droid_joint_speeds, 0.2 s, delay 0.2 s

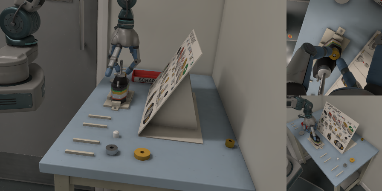R joints -74 94 20 102 0 58 20, 467 29 105, 0 0 -100, 76 -65 -1, 20, tips 0 -19 157, 124 0 138, 0 20 157, -124 0 139. Torso joints 593. Base. Camera 187 -1010 430, 31 88 -37, 95 -31 7

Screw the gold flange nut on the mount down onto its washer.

[0.05, -0.07, -0.03, 0.05, 0.01, -0.02, -1.96, 0.88, 0.000, 0.000, 0.000, 0.000, 0.000, 0.000, 0.000, 0.000, 0.000, 0.000, 0.000, 0.000, 0.000, 0.000, 0.000, 0.00]
